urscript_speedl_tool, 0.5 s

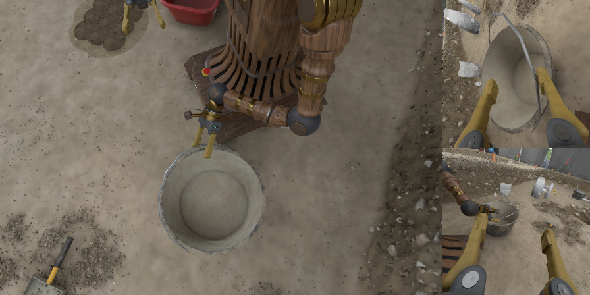R -239 689 613, 16 24 -96, -99 5 -16, 100. L -67 939 291, -28 59 -75, -51 57 64, 73. Camera 1240, 0 95 30, 100 0 0

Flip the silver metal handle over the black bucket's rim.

speedl(in_tool([0.000, 0.000, 0.000, 0.00, 0.00, 0.00]), a=5) # right
rq_move(0) # right
speedl(in_tool([-0.018, -0.072, -0.029, -0.24, 0.08, -0.63]), a=5) # left
rq_move(187) # left
